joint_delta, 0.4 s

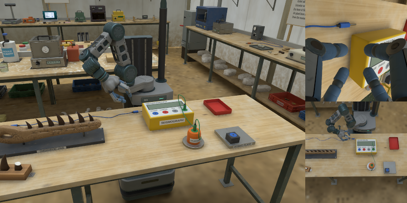R joints 58 6 7 129 -66 71 -55, 324 -174 139, 0 66 -75, 64 57 51, 45, tips 0 -32 157, 31 0 158, 0 32 157, -32 0 157. Torso joints 578. Base. Camera 1512 -336 695, -86 24 -44, 26 97 1

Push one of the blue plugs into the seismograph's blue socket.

R559503728453562507388501t500500500i500500500m500500500r500500500 B500500500
